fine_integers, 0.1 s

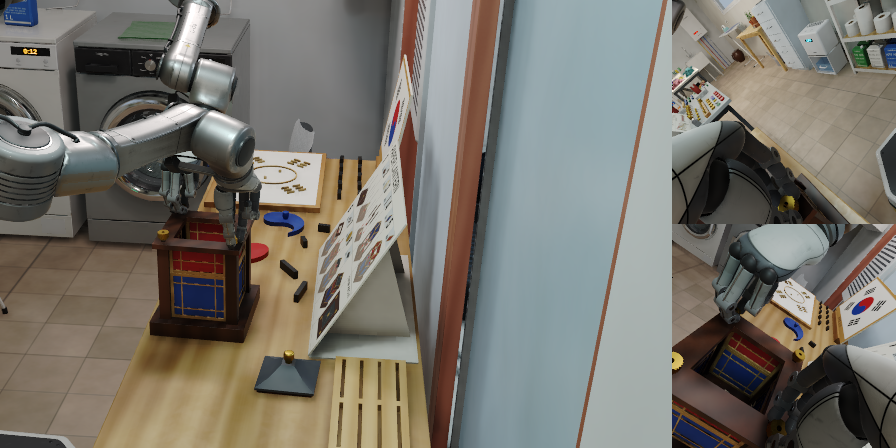R 585 -61 197, 0 -2 -100, 6 100 -2, 8, tips 17 39 134, 27 65 136, 6 60 134, -11 45 63. L 464 65 196, 1 0 -100, 26 97 0, 7, tips 17 -40 133, 26 -63 134, 6 -63 134, -11 -44 65. Base. Camera 848 -1397 842, -6 91 -41, 100 9 4
58468,-6073,19744,-943,-31388,330,758,1669,3890,13351,2656,6512,13554,640,6026,13375,-1063,4463,6284,46415,6515,19556,4132,31079,60,740,1684,-3955,13304,2624,-6341,13439,614,-6289,13404,-1068,-4378,6464,0,0,0

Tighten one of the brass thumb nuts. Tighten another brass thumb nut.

58177,-5879,19779,-7187,-30593,39,0,1669,5390,12851,2356,5512,13254,640,5826,13275,-1061,4506,6085,46515,6391,19808,10275,29716,14,0,1784,-6055,12504,2351,-5135,12957,599,-5274,12893,-1068,-4478,6164,-20,0,-4
